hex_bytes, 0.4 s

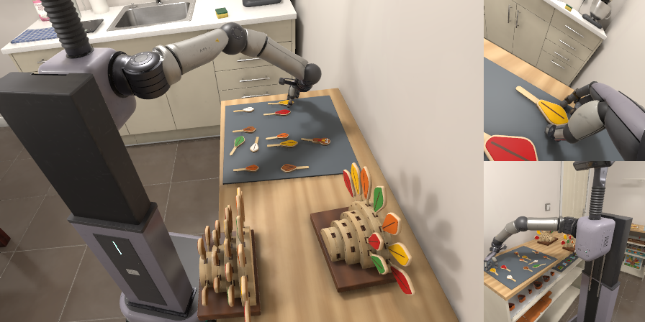R 111 693 1096, -34 94 3, 10 1 100, 24, tips 13 14 105, 13 64 105, 6 37 62, -9 34 55. Base. Camera 712, -7 67 74, 99 11 0

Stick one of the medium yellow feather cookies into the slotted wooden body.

800800800800800800F3D80588F7DD80B76E7DD8007FC7E28017FB7E1800800800
